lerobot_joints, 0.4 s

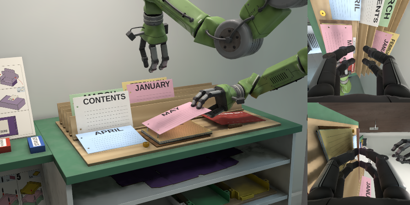R joints -17 -14 45 30 -115 83 39, 393 147 913, 0 98 -19, 0 19 98, 0, tips 18 -4 146, 18 6 146, -18 5 145, -18 -5 145. L joints 24 -36 69 89 144 136 -67, 439 287 1067, 32 -13 -94, 95 5 32, 18, tips 18 17 147, 18 -17 146, -18 -17 146, -18 17 147. Torso joints 842. Base. Camera -649 799 1257, 88 -41 -25, -43 -90 -3
{"right_j1.pos": -17.2, "right_j2.pos": -13.8, "right_j3.pos": 44.8, "right_j4.pos": 30.2, "right_j5.pos": -115.4, "right_j6.pos": 83.0, "right_j7.pos": 39.0, "right_grip.pos": 0, "right_thumb_x.pos": 18.1, "right_thumb_y.pos": -4.1, "right_thumb_z.pos": 145.6, "right_index_x.pos": 18.4, "right_index_y.pos": 5.9, "right_index_z.pos": 145.9, "right_middle_x.pos": -18.4, "right_middle_y.pos": 5.3, "right_middle_z.pos": 145.3, "right_ring_x.pos": -18.4, "right_ring_y.pos": -4.8, "right_ring_z.pos": 145.0, "left_j1.pos": 23.8, "left_j2.pos": -35.8, "left_j3.pos": 69.1, "left_j4.pos": 88.9, "left_j5.pos": 143.9, "left_j6.pos": 136.3, "left_j7.pos": -66.9, "left_grip.pos": 14, "left_thumb_x.pos": 18.2, "left_thumb_y.pos": 17.0, "left_thumb_z.pos": 146.5, "left_index_x.pos": 18.4, "left_index_y.pos": -17.0, "left_index_z.pos": 146.3, "left_middle_x.pos": -18.4, "left_middle_y.pos": -16.8, "left_middle_z.pos": 146.5, "left_ring_x.pos": -18.4, "left_ring_y.pos": 17.0, "left_ring_z.pos": 146.7, "t1.pos": 841.6, "forward.pos": 0.0, "left.pos": 0.0, "turn_left.pos": 0.0}

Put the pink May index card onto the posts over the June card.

{"right_j1.pos": -17.3, "right_j2.pos": -11.2, "right_j3.pos": 41.9, "right_j4.pos": 28.5, "right_j5.pos": -114.6, "right_j6.pos": 82.9, "right_j7.pos": 36.9, "right_grip.pos": 0, "right_thumb_x.pos": 18.1, "right_thumb_y.pos": 27.8, "right_thumb_z.pos": 122.2, "right_index_x.pos": 18.4, "right_index_y.pos": -37.7, "right_index_z.pos": 110.3, "right_middle_x.pos": -18.4, "right_middle_y.pos": -35.9, "right_middle_z.pos": 111.1, "right_ring_x.pos": -18.4, "right_ring_y.pos": 35.1, "right_ring_z.pos": 112.1, "left_j1.pos": 23.8, "left_j2.pos": -35.8, "left_j3.pos": 69.1, "left_j4.pos": 88.9, "left_j5.pos": 143.9, "left_j6.pos": 136.3, "left_j7.pos": -66.9, "left_grip.pos": 14, "left_thumb_x.pos": 18.2, "left_thumb_y.pos": 17.1, "left_thumb_z.pos": 146.5, "left_index_x.pos": 18.4, "left_index_y.pos": -17.1, "left_index_z.pos": 146.3, "left_middle_x.pos": -18.4, "left_middle_y.pos": -16.9, "left_middle_z.pos": 146.4, "left_ring_x.pos": -18.4, "left_ring_y.pos": 17.2, "left_ring_z.pos": 146.6, "t1.pos": 841.6, "forward.pos": 0.0, "left.pos": 0.0, "turn_left.pos": 0.0}
